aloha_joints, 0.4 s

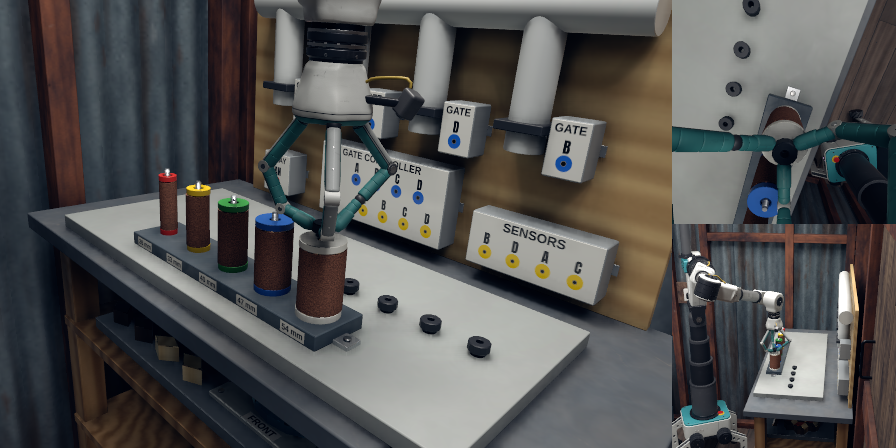R joints 60 102 -81 134 79 -71 -106, 314 -486 973, 1 0 -100, -76 65 -1, 21, tips 0 -16 167, 15 9 166, -15 9 166. Torso joints 468. Base. Camera -221 -640 1196, 91 24 -32, 28 -96 7
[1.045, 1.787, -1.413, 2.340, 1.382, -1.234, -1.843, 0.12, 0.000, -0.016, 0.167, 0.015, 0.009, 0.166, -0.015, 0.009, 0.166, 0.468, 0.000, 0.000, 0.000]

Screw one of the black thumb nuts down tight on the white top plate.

[1.039, 1.781, -1.408, 2.338, 1.380, -1.241, -0.747, 0.03, 0.000, -0.011, 0.164, 0.008, 0.006, 0.164, -0.010, 0.005, 0.164, 0.469, 0.000, 0.000, 0.000]
